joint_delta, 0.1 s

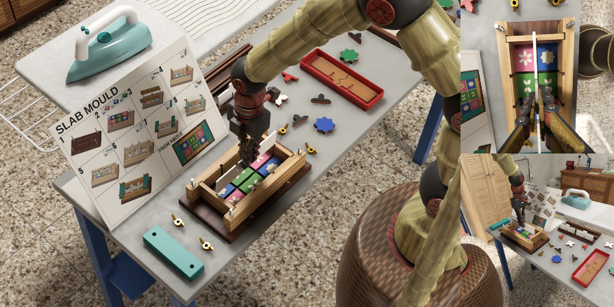R joints -9 5 36 105 0 33 -82, 490 76 956, 0 0 -100, -100 -1 0, 3. Torso joints 262. Base. Camera -156 816 2207, 43 -45 -78, -73 -69 0

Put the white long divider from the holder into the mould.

R500502503501500495500497 B500500500
